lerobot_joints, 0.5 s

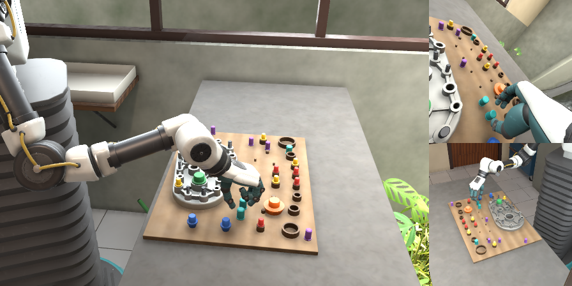R joints 10 25 93 26 -62 -2, 508 -373 64, 5 1 -100, 100 5 5, 28, tips 15 25 124, 24 68 125, 7 68 125, -10 41 65, -21 39 60. Torso joints 418. Base. Camera 205 -1111 687, 26 82 -50, 95 -30 0
{"j1.pos": 9.8, "j2.pos": 25.1, "j3.pos": 92.7, "j4.pos": 26.4, "j5.pos": -62.0, "j6.pos": -1.6, "grip.pos": 29, "thumb_x.pos": 15.5, "thumb_y.pos": 25.4, "thumb_z.pos": 124.4, "index_x.pos": 23.7, "index_y.pos": 67.7, "index_z.pos": 125.4, "middle_x.pos": 6.7, "middle_y.pos": 68.4, "middle_z.pos": 125.3, "ring_x.pos": -10.2, "ring_y.pos": 40.9, "ring_z.pos": 64.7, "little_x.pos": -21.5, "little_y.pos": 38.7, "little_z.pos": 59.7, "t1.pos": 418.4, "forward.pos": 0.0, "left.pos": 0.0, "turn_left.pos": 0.0}

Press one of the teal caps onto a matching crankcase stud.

{"j1.pos": 9.6, "j2.pos": 24.8, "j3.pos": 91.9, "j4.pos": 26.1, "j5.pos": -60.9, "j6.pos": -2.1, "grip.pos": 29, "thumb_x.pos": 15.4, "thumb_y.pos": 24.9, "thumb_z.pos": 124.3, "index_x.pos": 23.7, "index_y.pos": 67.9, "index_z.pos": 125.4, "middle_x.pos": 6.7, "middle_y.pos": 68.4, "middle_z.pos": 125.3, "ring_x.pos": -10.2, "ring_y.pos": 39.9, "ring_z.pos": 65.9, "little_x.pos": -20.9, "little_y.pos": 38.9, "little_z.pos": 59.2, "t1.pos": 418.4, "forward.pos": -0.1, "left.pos": 0.0, "turn_left.pos": 0.0}
